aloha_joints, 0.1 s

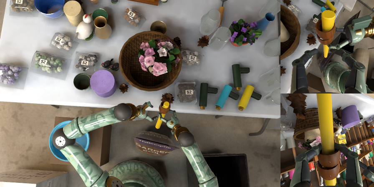R joints 102 -5 -95 70 105 -27 -89, 443 268 204, 16 85 -50, -94 28 18, 15, tips 0 -12 95, 0 14 95. L joints 39 100 -18 117 -69 54 -84, 399 295 252, 60 -38 -71, -35 -92 21, 40, tips 0 28 96, 0 -23 96. Torso joints 265. Camera 259 225 1389, 13 14 -98, 75 -66 0
[0.684, 1.739, -0.309, 2.049, -1.204, 0.936, -1.459, 0.48, 0.000, 0.028, 0.096, 0.000, -0.023, 0.096, 1.781, -0.095, -1.656, 1.216, 1.831, -0.464, -1.551, 0.18, 0.000, -0.012, 0.095, 0.000, 0.014, 0.095, 0.265]

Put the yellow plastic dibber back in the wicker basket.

[0.836, 1.910, -0.657, 2.160, -1.086, 0.586, -1.602, 0.10, 0.000, 0.007, 0.091, 0.000, 0.003, 0.087, 1.781, -0.097, -1.656, 1.213, 1.832, -0.465, -1.552, 0.01, 0.000, 0.021, 0.069, 0.000, -0.026, 0.046, 0.265]
